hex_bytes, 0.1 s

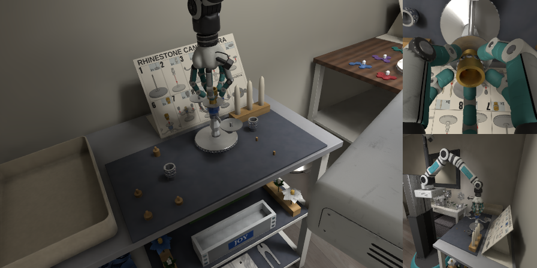R -7 394 761, 0 100 0, -92 0 40, 42, tips 0 -30 147, 28 -9 147, 17 23 146, -17 24 146, -28 -10 147. Base. Camera 1437, -6 59 81, 99 10 0

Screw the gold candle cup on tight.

80080080080180157EBBC800800800800800800800800800800800800800800800800800800
